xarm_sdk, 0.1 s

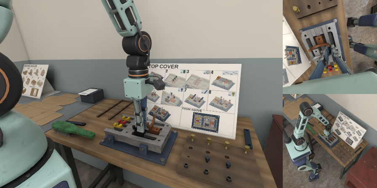R 375 0 75, 0 0 -100, -97 -25 0, 11. Base. Camera 53 -311 360, 68 64 -34, 67 -74 -6
arm.set_servo_cartesian([375.4, 0.4, 75.5, 179.8, 0.3, -75.4])
arm.set_gripper_position(65)
base.move(0.0, 0.0, 0.0)

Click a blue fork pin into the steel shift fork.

arm.set_servo_cartesian([375.4, 0.4, 74.5, 179.3, 0.3, -75.4])
arm.set_gripper_position(128)
base.move(0.0, 0.1, 0.0)
